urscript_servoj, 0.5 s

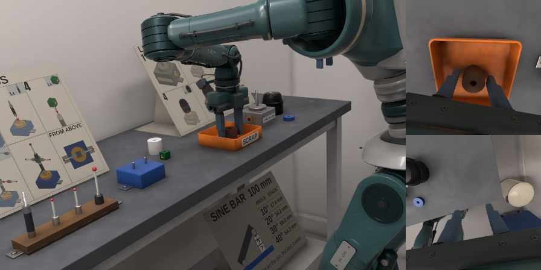R joints 108 70 -112 114 -87 83 -141, 403 -327 144, 0 0 -100, 5 -100 0, 47. L joints 83 35 -105 108 -101 74 -108, 408 118 27, 0 0 -100, -5 -100 0, 52. Torso joints 432. Base. Camera -503 1033 428, 71 -64 -30, -68 -73 -8
servoj([1.8820, 1.2257, -1.9528, 1.9919, -1.5132, 1.4431, -2.4531]) # right
rq_move(145) # right
servoj([1.4563, 0.6098, -1.8301, 1.8776, -1.7691, 1.2909, -1.8880]) # left
rq_move(135) # left
set_torso([0.432])
set_base([0.000, 0.000, 0.0000])

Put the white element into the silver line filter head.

servoj([1.5020, 0.6346, -1.7998, 1.9040, -1.7188, 1.3340, -1.8987]) # left
rq_move(132) # left
